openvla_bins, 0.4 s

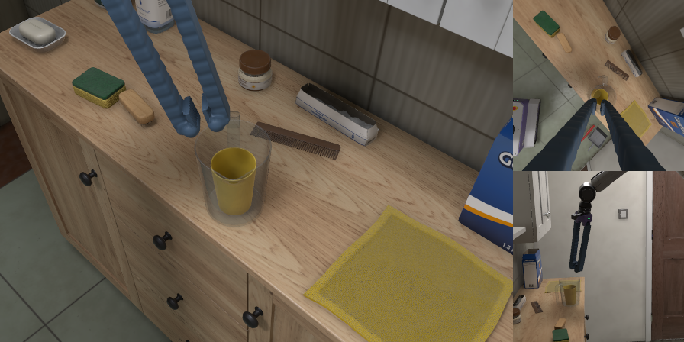R -79 -81 770, 26 64 72, 96 -21 -17, 12. Camera 744, 1 -67 -74

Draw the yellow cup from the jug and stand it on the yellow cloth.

162 133 153 128 138 118 17
